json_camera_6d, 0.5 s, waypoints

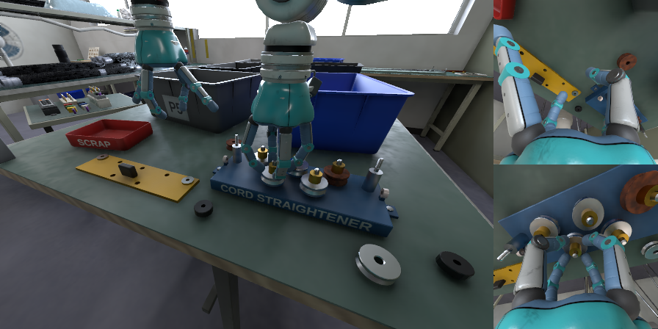R 45 1 293, -1 84 54, 5 54 -84, 30, tips 0 -21 123, 22 0 123, 0 22 123, -22 0 123. L -149 -111 366, 0 85 52, 37 -49 79, 43, tips 0 28 123, 94 0 110, 0 -28 123, -96 0 109. Base. Head 22 32. Camera 213, 0 -84 -54
{"right": {"position": [0.045, 0.001, 0.293], "rotation": [0.999, -0.021, 0.045, 0.049, 0.538, -0.841], "gripper": 0.030, "thumb": [0.000, -0.021, 0.123], "index": [0.022, 0.000, 0.123], "middle": [0.000, 0.022, 0.123], "ring": [-0.022, 0.000, 0.123]}, "left": {"position": [-0.149, -0.111, 0.366], "rotation": [-0.928, -0.193, 0.320, 0.374, -0.488, 0.789], "gripper": 0.043, "thumb": [0.000, 0.028, 0.123], "index": [0.094, 0.000, 0.110], "middle": [0.000, -0.028, 0.123], "ring": [-0.096, 0.000, 0.109]}, "base": [0.000, 0.000, 0.000], "head": [0.378, 0.566]}

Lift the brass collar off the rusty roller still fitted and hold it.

{"right": {"position": [0.046, -0.013, 0.284], "rotation": [0.999, -0.020, 0.046, 0.050, 0.535, -0.843], "gripper": 0.030, "thumb": [0.000, -0.022, 0.123], "index": [0.022, 0.000, 0.122], "middle": [0.000, 0.021, 0.122], "ring": [-0.022, 0.000, 0.123]}, "left": {"position": [-0.149, -0.111, 0.366], "rotation": [-0.928, -0.193, 0.320, 0.374, -0.488, 0.789], "gripper": 0.042, "thumb": [0.000, 0.028, 0.124], "index": [0.096, 0.000, 0.108], "middle": [0.000, -0.029, 0.123], "ring": [-0.095, 0.000, 0.109]}, "base": [0.000, 0.000, 0.000], "head": [0.378, 0.566]}
